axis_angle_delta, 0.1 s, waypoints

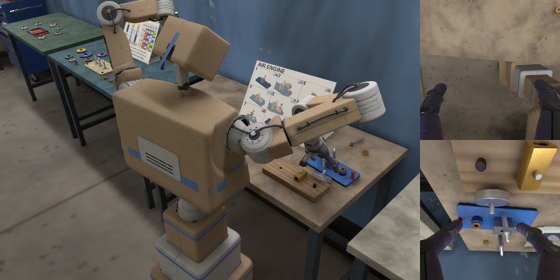R 372 -326 952, 50 -9 -86, 17 99 0, 81, tips 0 -49 146, 0 48 147. L 301 361 1186, 0 0 -100, 0 -100 0, 126, tips 0 75 146, 0 -74 147. Base. Camera -674 -767 1794, 60 58 -55, 66 -75 -7

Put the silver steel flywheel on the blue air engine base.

right position: -1.0 0.4 -2.0; rotation: 0.01 -0.16 0.99 2.3; gripper: 8.2; thumb: 0.0 -0.1 0.0; index: 0.0 0.2 0.0
left position: 0.1 0.1 -0.1
base: 0.0 0.0 0.0
